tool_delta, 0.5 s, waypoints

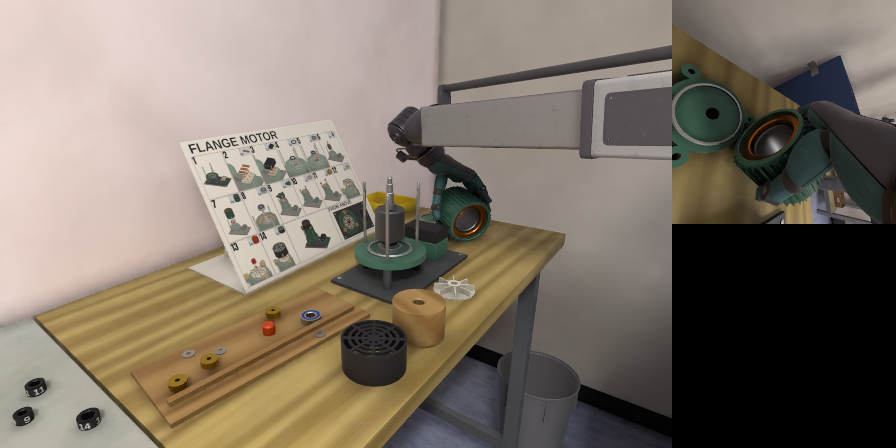R 274 312 954, 8 94 -32, 97 1 26, 93, tips 16 -8 123, 21 107 116, 4 104 123, -13 103 119, -28 98 100. Base. Camera 1194, -1 33 94, 100 4 0

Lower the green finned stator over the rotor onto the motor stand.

R497500491500500500490t499550495i500477505m500479500r500491502l500500500 B500500500
